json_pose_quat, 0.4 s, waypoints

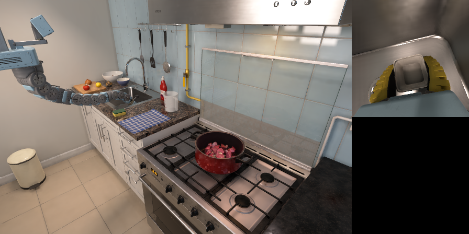R 920 154 775, 65 3 -76, 4 -100 0, 60. Base. Camera 28 -1531 1621, 56 69 -45, 77 -64 -3
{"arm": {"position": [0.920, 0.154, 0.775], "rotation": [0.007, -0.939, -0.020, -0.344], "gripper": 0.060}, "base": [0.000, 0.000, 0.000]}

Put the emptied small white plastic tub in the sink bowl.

{"arm": {"position": [0.926, 0.153, 0.757], "rotation": [0.009, -0.939, -0.022, -0.344], "gripper": 0.056}, "base": [0.000, 0.000, -0.001]}
